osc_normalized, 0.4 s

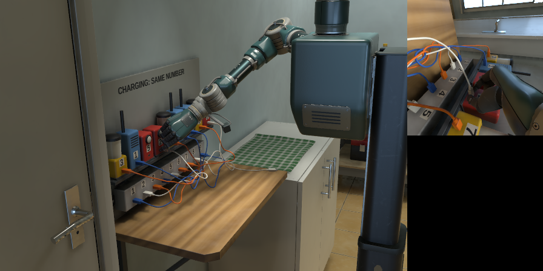R 574 -94 183, 74 6 -67, -10 99 -3, 2, tips 19 37 123, 15 62 126, 7 46 63, -10 43 56, -22 42 50. Base. Camera -146 1043 625, 43 -85 -29, -90 -44 -3

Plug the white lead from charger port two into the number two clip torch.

[0.000, 0.000, 0.000, 0.000, 0.000, 0.000, 0.78, -0.012, -0.048, 0.001, -0.001, 0.032, -0.003, 0.000, 0.007, 0.025, 0.002, -0.006, 0.013, 0.002, -0.019, 0.013, 0.000, 0.000, 0.000]
